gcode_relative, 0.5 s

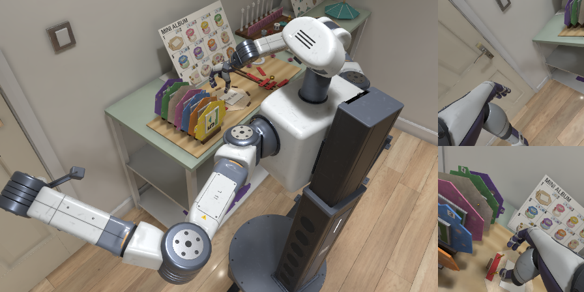R 523 -33 115, 0 5 -100, 97 25 1, 48, tips 15 15 125, 24 77 125, 7 78 125, -10 40 66, -21 39 59. L 228 703 223, 0 0 -100, -100 0 0, 96, tips 15 12 123, 21 -106 124, 4 -106 125, -13 -107 122, -28 -104 102. Base. Camera -374 631 925, 55 -41 -72, -58 -81 1

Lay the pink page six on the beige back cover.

T1 G91 G1 X-3.6 Y42.5 Z77.5 A-0.5 B-2.2 C0.0 S14.6
T1 M100 (thumb) 0.0 14.8 0.0
T1 M100 (index) 0.1 -13.8 0.1
T1 M100 (middle) 0.0 -13.8 0.1
